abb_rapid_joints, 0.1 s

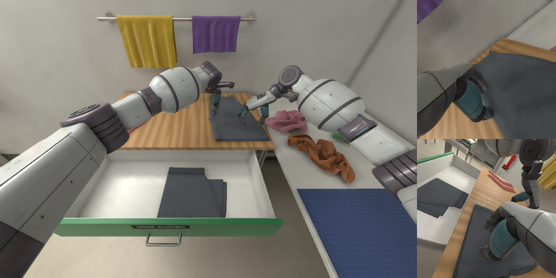R joints 95 40 -52 76 94 -80 -51, 842 -217 231, 0 0 -100, 21 98 0, 51, tips 21 23 153, 30 94 154, 6 94 154. L joints 109 14 -75 62 50 -66 42, 987 -40 231, -1 0 -100, -99 14 1, 50, tips 21 -23 153, 30 -93 155, 6 -94 155. Torso joints 382. Base. Head 0 42. Camera 236 0 673, 74 0 -67, 0 -100 0
T_ROB_R: MoveAbsJ [94.7,40.0,-52.3,76.0,93.6,-79.7,-50.9], vmax, fine, tool0;
T_ROB_R: g_MoveTo 51.1;
T_ROB_R: Set_thumb [21.3,22.6,153.1];
T_ROB_R: Set_index [29.6,94.0,154.2];
T_ROB_R: Set_middle [5.8,94.1,154.3];
T_ROB_L: MoveAbsJ [109.0,13.6,-75.2,61.7,50.5,-66.4,42.0], vmax, fine, tool0;
T_ROB_L: g_MoveTo 50.4;
T_ROB_L: Set_thumb [20.8,-22.8,153.3];
T_ROB_L: Set_index [29.5,-93.4,154.8];
T_ROB_L: Set_middle [5.7,-93.7,154.8];
Set_torso [382.4];
Set_base [0.0,0.0,0.0];
Set_head [0.0,42.1];

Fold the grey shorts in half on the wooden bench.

T_ROB_R: MoveAbsJ [95.1,40.7,-53.3,76.1,90.4,-74.7,-42.9], vmax, fine, tool0;
T_ROB_R: g_MoveTo 55.6;
T_ROB_R: Set_thumb [21.4,19.8,153.1];
T_ROB_R: Set_index [29.6,95.0,154.2];
T_ROB_R: Set_middle [5.9,95.2,154.3];
T_ROB_L: MoveAbsJ [108.9,13.6,-75.3,61.7,50.4,-66.3,42.0], vmax, fine, tool0;
T_ROB_L: g_MoveTo 54.5;
T_ROB_L: Set_thumb [21.0,-20.8,153.3];
T_ROB_L: Set_index [29.5,-94.7,154.5];
T_ROB_L: Set_middle [5.8,-95.8,154.8];
